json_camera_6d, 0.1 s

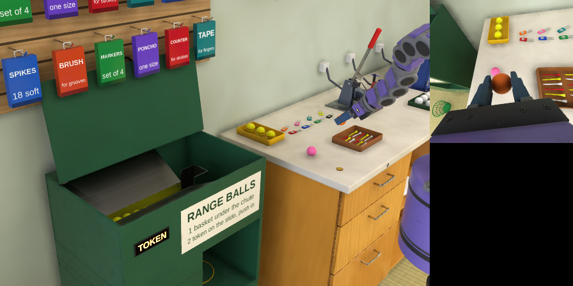R 517 -98 2055, -62 43 66, 57 -34 75, 40. Base. Camera 1850, 1 -91 -42
{"arm": {"position": [0.517, -0.098, 2.055], "rotation": [-0.546, -0.837, 0.036, 0.566, -0.337, 0.752], "gripper": 0.040}, "base": [0.000, 0.000, 0.000]}

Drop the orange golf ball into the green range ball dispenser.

{"arm": {"position": [0.516, -0.107, 2.051], "rotation": [-0.545, -0.838, 0.035, 0.564, -0.335, 0.754], "gripper": 0.029}, "base": [0.000, 0.000, 0.000]}
